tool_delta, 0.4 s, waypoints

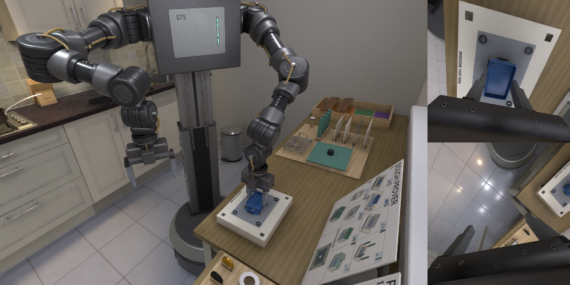R -206 410 562, 0 100 0, 96 0 28, 110. L 129 601 659, 0 100 0, 79 0 -61, 51. Base. Camera 1413, -3 47 88, 100 6 0

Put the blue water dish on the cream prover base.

R501499500 L497500506500500500498 B500500500
